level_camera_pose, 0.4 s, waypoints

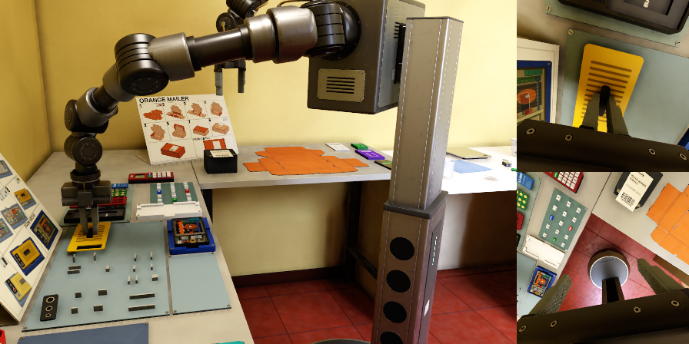R -90 141 1510, 0 100 0, 54 0 84, 110. L -416 451 1053, 0 100 0, 98 0 22, 13. Base. Camera 476, 0 27 96, 100 -2 0
R478535627500600500554500584110 L396613513500600500598500522013 B500500500

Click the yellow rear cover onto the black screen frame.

L405606515500600500598500522000
